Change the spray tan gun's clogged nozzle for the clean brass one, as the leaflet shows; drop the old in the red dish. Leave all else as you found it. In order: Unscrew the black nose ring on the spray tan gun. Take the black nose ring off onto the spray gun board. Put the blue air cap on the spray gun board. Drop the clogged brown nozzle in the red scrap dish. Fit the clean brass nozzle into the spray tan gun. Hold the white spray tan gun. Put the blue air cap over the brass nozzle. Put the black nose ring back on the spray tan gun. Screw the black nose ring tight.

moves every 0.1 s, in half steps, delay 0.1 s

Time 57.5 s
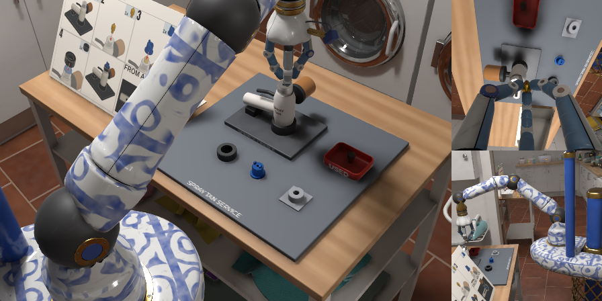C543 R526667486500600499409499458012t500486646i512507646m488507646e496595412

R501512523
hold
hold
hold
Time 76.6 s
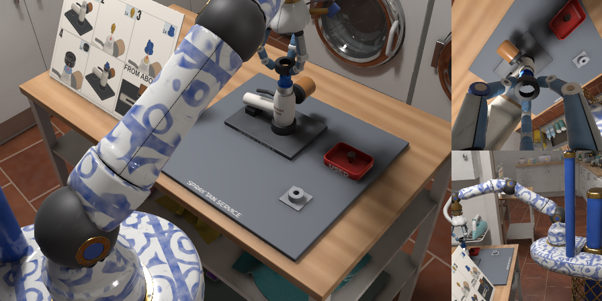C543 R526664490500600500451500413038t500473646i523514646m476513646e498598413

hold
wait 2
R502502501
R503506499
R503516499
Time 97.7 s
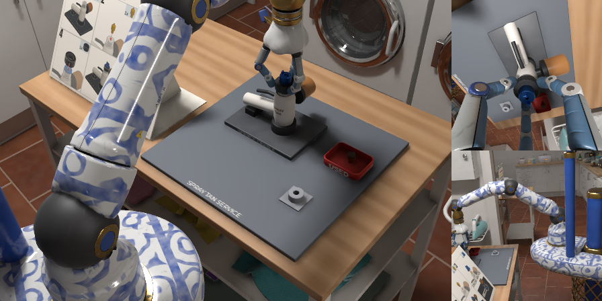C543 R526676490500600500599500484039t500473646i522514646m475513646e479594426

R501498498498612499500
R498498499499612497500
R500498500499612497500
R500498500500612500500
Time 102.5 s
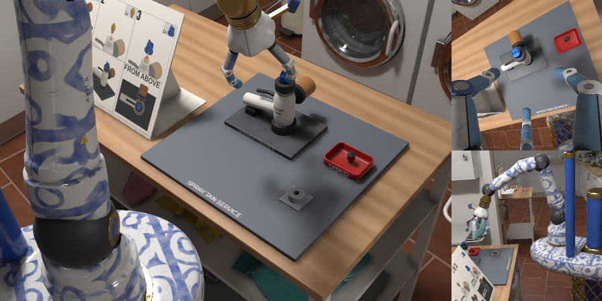C543 R512653470524591535494537407100t500442646i550529647m450529647e451564392

R471486460506482485500
R481490472503490490500
R491496486
hold
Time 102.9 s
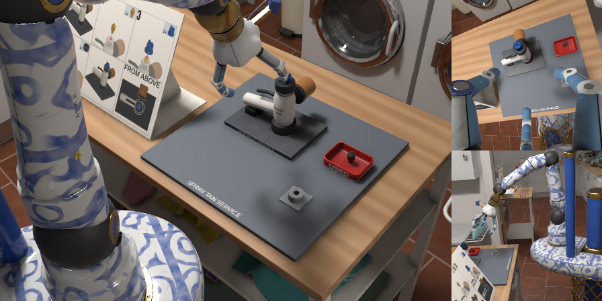C543 R507650463528586542507541409100t500442646i550529647m450529647e449561376

hold
hold
R500498500
hold
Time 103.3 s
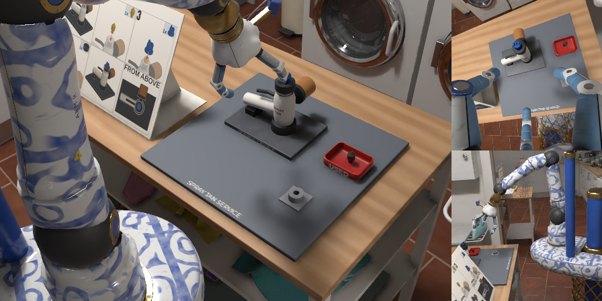C543 R507650463528587541507541409100t500442646i550529647m450529647e449561376

hold
hold
hold
hold
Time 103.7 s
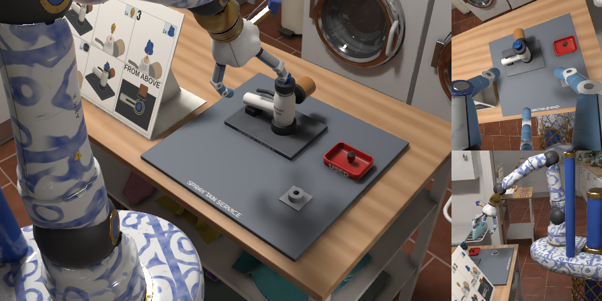C543 R507650463528587541507541409100t500442646i550529647m450529647e449561376

hold
hold
hold
hold
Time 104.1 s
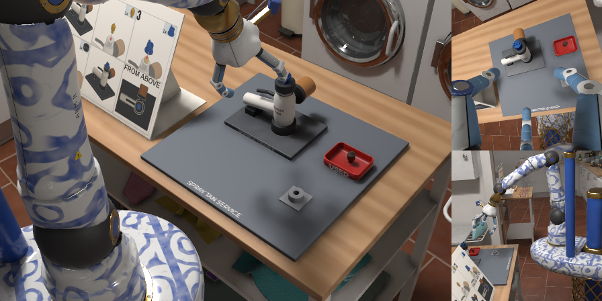C543 R507650463528587541507541409100t500442646i550529647m450529647e449561376

done
